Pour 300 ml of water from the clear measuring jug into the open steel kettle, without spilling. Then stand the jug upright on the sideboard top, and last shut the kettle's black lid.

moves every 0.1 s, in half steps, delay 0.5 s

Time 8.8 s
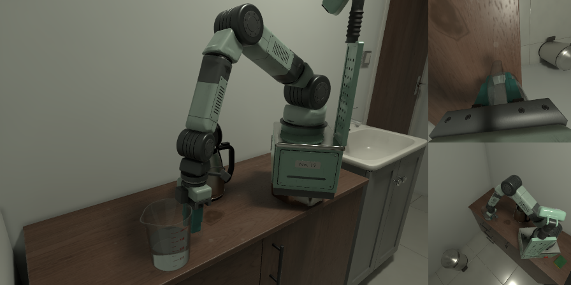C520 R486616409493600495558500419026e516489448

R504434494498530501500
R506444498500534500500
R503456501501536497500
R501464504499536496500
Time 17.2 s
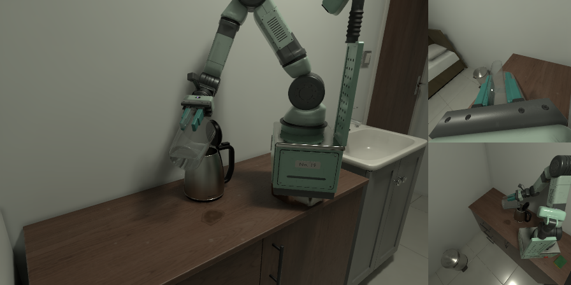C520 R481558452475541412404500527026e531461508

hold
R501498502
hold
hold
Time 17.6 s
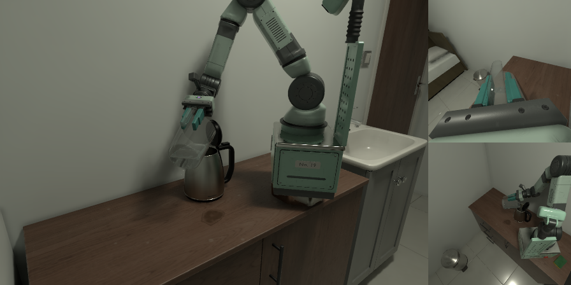C520 R481557452475538411404500527026e531462509

hold
R499500498
R497506492508500497500
R494514485517500494500
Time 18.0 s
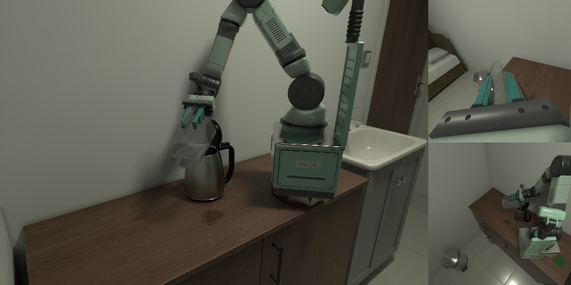C520 R481557453475537411404500527026e531462510

R494522477527500492500
R494526472533500490500
R495526474535500491500
R494524477535500491500
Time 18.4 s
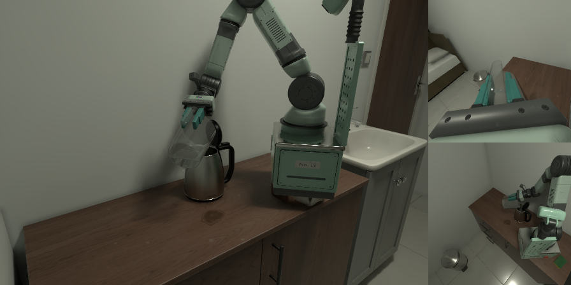C520 R481558452475539411404500527026e531461509

R494518483530500493500
R494512489521500494500
R496506495512500498500
hold
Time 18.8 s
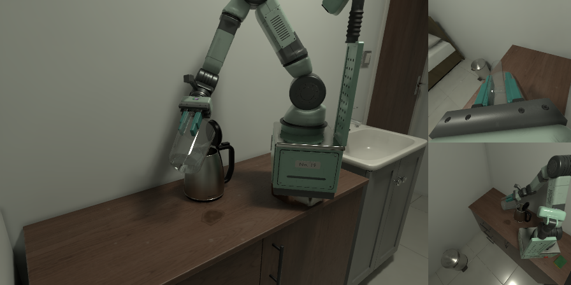C520 R480563447478559422404500527026e534458501

hold
hold
hold
hold
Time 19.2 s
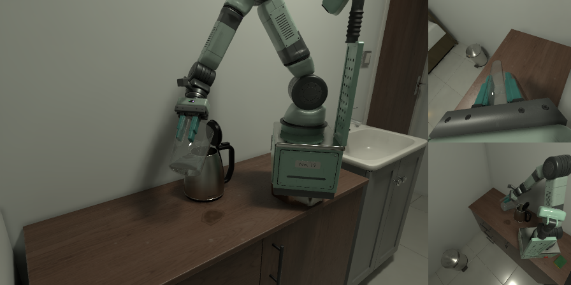C520 R479566444481572433404500527026e535457496

hold
hold
hold
hold
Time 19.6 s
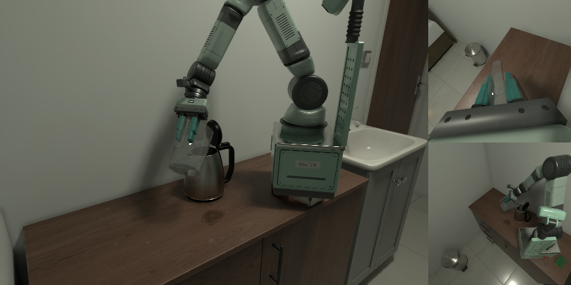C520 R479566444481572433404499527026e535457496

hold
hold
hold
hold
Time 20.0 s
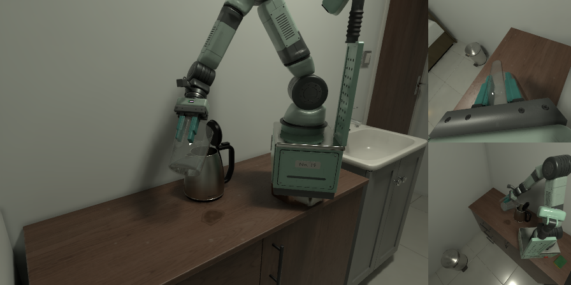C520 R479566444481572433404499527026e535457496

hold
hold
hold
hold
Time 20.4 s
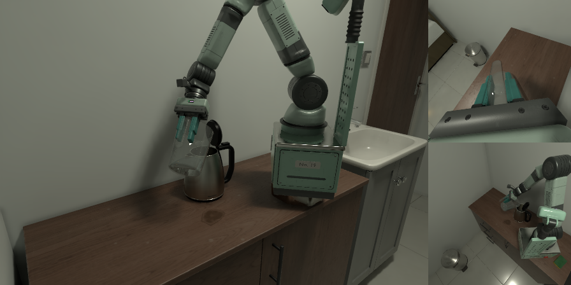C520 R479566444481572433404499527026e535457496

hold
hold
R495506493508500497500
R487516483513500495500
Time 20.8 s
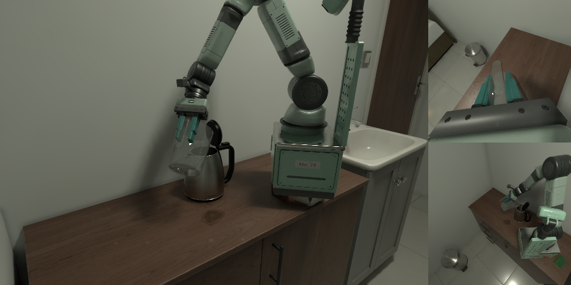C520 R479566444481572433404499527026e535457496

R479526472521500494500
R472532465527500492500
R466538459531498493500
R462542461533498492500
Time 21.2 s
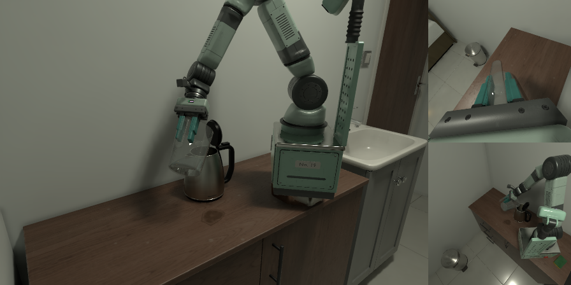C520 R478567444481573435404500527026e535457495

R458544462535496491500
R453546471536494493500
R446550481534492494500
R443552491532490495500
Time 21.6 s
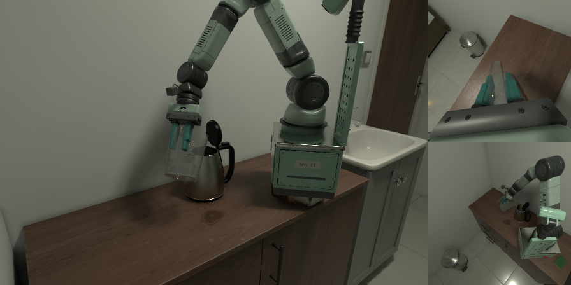C520 R473573437486585449403500526026e530461485

R439554501533486496500
R435558509533484496500
R432562517531482497500
R434564518528482496500
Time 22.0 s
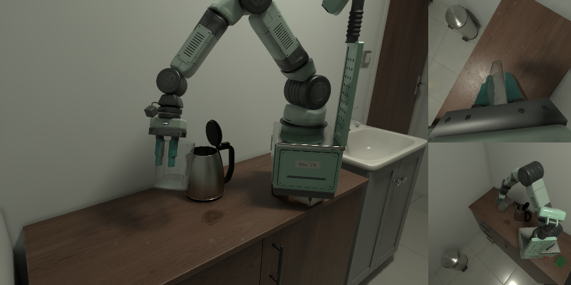C520 R463583431493595471402500522026e523471465

R446570516525484497500
R461574510519488499500
R479564506511494500500
R492550501506498500500
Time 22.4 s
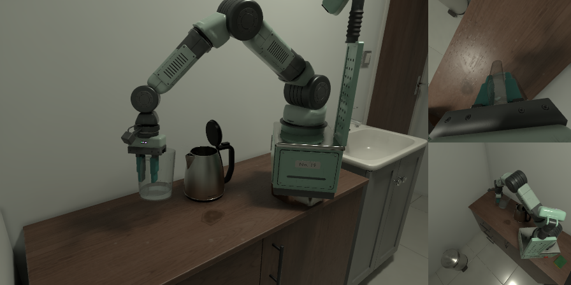C520 R450596432498600493401499510026e514488452

R497534499
R501524497500500500532
R502512499
hold
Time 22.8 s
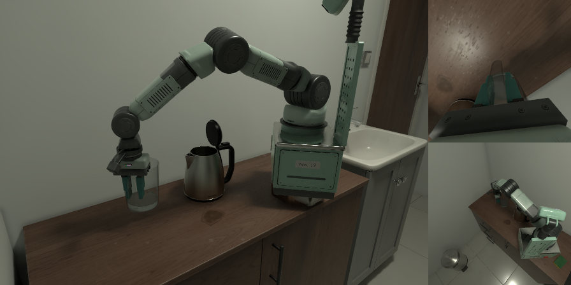C520 R441611434500600507400500501026e507507447

hold
hold
hold
hold
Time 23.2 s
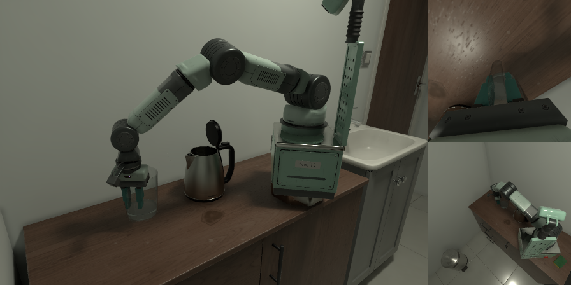C520 R441616434500600507400500501028e506510446

hold
R500478496
R500452489
R498428482
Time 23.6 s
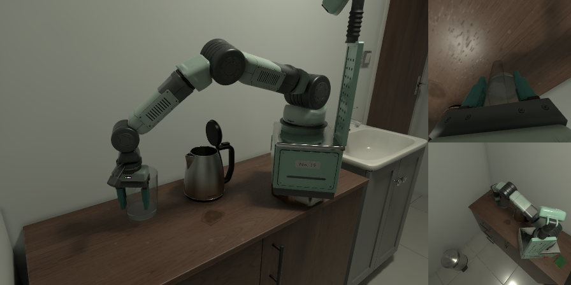C520 R441616434500600508400500501058e506511446

R499416479
R499418481
R499432485
R499460492502500499500
